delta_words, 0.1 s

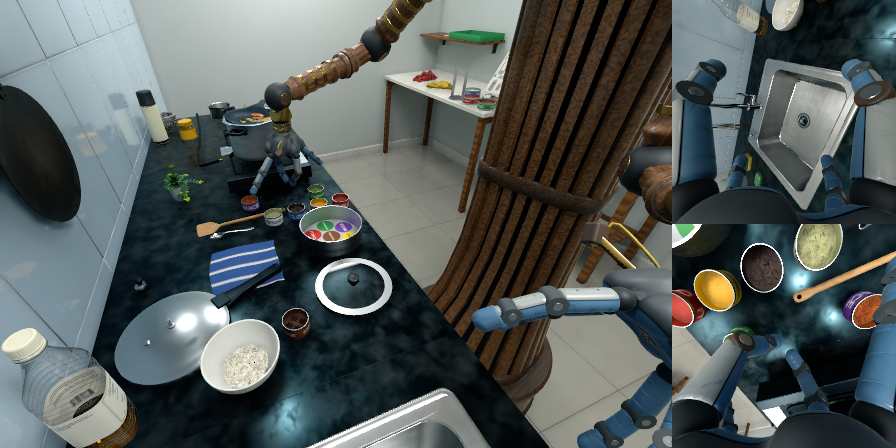R -185 528 1002, 0 100 0, -70 0 71, 14, tips 0 -17 179, 146 0 157, 0 17 179, -146 0 157. L 218 360 181, -77 63 -10, 10 26 96, 195, tips 0 110 179, 110 0 179, 0 -110 179, -110 0 179. Base. Camera 619, -2 59 81, 100 4 0

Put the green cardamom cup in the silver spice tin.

R right 20 up 1 away 13 ccw 1 open 1t500500500i500500500m500500501r500500500 L right 0 B500500500
